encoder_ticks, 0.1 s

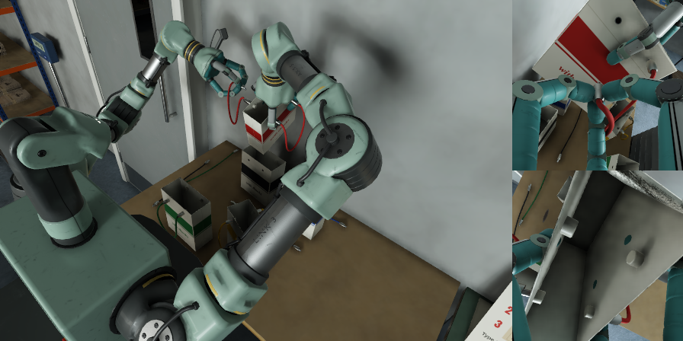R joints 131 16 -102 83 -95 87 -47, 562 1 1341, 42 21 -88, 2 -98 -22, 67, tips 0 -49 147, 34 19 146, -30 21 145. L joints 78 34 -28 83 -101 100 -100, 568 125 1358, 17 -92 -35, -59 -38 71, 6, tips 0 13 132, 10 -6 132, -7 -6 132. Torso joints 452. Base. Camera -44 -408 1801, 59 44 -68, 64 -76 6
3536,2227,886,2990,969,3042,1510,67,0,-49,147,34,19,146,-30,21,145,2930,2440,1728,2998,894,3188,908,6,0,13,132,10,-6,132,-7,-6,132,452,0,0,2048

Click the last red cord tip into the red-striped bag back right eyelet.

3536,2226,887,2990,969,3042,1511,52,0,-37,145,31,10,144,-27,15,145,2961,2393,1729,2966,903,3154,801,7,0,-4,119,-13,7,111,14,8,110,452,0,0,2048
